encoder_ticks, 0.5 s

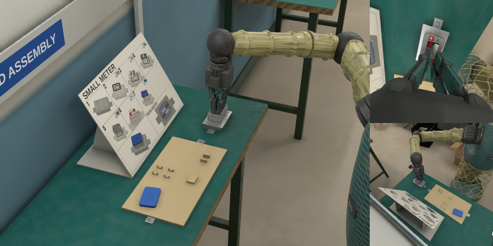R joints 140 104 50 123 86 103 137, 475 -589 880, 1 0 -100, -91 41 -1, 9. Torso joints 544. Camera 613 988 1936, -1 -81 -58, -100 3 -1
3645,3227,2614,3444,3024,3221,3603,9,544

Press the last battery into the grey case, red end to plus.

3642,3228,2609,3444,3019,3215,3602,6,544
